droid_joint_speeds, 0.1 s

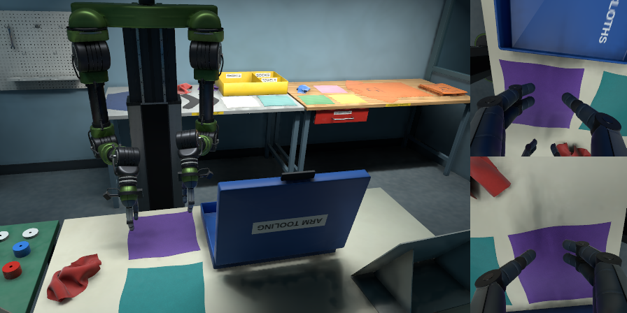R joints -21 -5 116 -15 -74 -159, 470 -104 87, 0 0 -100, -100 2 0, 41, tips 0 -28 144, 12 29 146, -12 29 146. L joints -20 -4 124 -11 -81 -160, 460 101 134, 0 -5 -100, 100 3 0, 41, tips 0 29 146, 12 -29 147, -12 -29 146. Torso joints 658. Base. Camera 1541 12 864, -87 21 -44, 22 98 3

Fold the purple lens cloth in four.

[-0.06, -0.15, -0.06, -0.01, 0.21, 0.04, 0.67, 0.000, -0.062, 0.017, 0.000, 0.040, 0.010, 0.000, 0.040, 0.010, -0.04, -0.21, -0.19, -0.05, 0.38, 0.09, 0.66, 0.000, 0.000, 0.000, 0.000, 0.000, 0.000, 0.000, 0.000, 0.000, 0.000, 0.000, 0.000, 0.00]
